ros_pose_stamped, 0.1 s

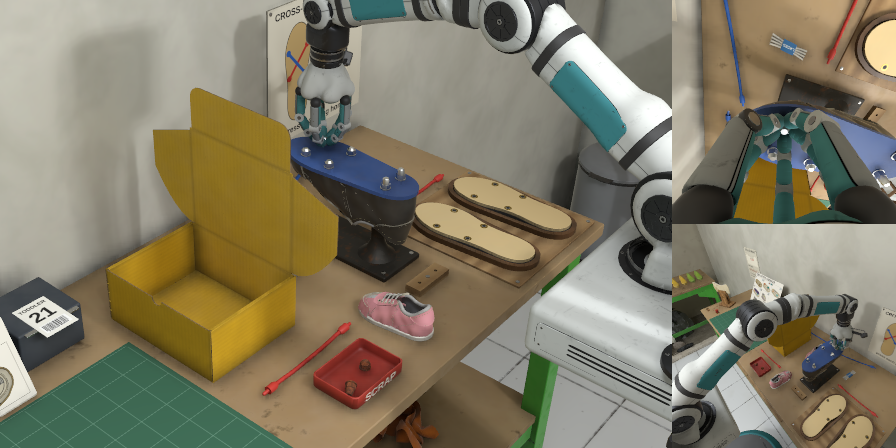R 758 -61 1010, 0 0 -100, -81 59 0, 10, tips 0 -12 146, 12 -4 146, 9 10 146, -8 12 147, -12 -4 145. Base. Camera -311 1224 1906, 52 -65 -55, -77 -64 3
pose: {position: {x: 0.7581, y: -0.0608, z: 1.0100}, orientation: {x: -0.452, y: 0.892, z: -0.002, w: 0.001}}
gripper: {position: 0.0103}
thumb: {thumb_x: 0.0000, thumb_y: -0.0122, thumb_z: 0.1460}
index: {index_x: 0.0117, index_y: -0.0043, index_z: 0.1464}
middle: {middle_x: 0.0087, middle_y: 0.0102, middle_z: 0.1463}
ring: {ring_x: -0.0078, ring_y: 0.0115, ring_z: 0.1468}
little: {little_x: -0.0123, little_y: -0.0038, little_z: 0.1454}
base: {forward: 0.0000, left: 0.0000, turn_left: 0.000}

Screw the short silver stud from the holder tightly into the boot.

pose: {position: {x: 0.7582, y: -0.0605, z: 1.0079}, orientation: {x: -0.240, y: 0.971, z: -0.002, w: 0.001}}
gripper: {position: 0.0000}
thumb: {thumb_x: 0.0000, thumb_y: -0.0002, thumb_z: 0.1389}
index: {index_x: -0.0065, index_y: 0.0024, index_z: 0.1351}
middle: {middle_x: -0.0044, middle_y: -0.0038, middle_z: 0.1343}
ring: {ring_x: 0.0036, ring_y: -0.0052, ring_z: 0.1346}
little: {little_x: 0.0018, little_y: 0.0030, little_z: 0.1364}
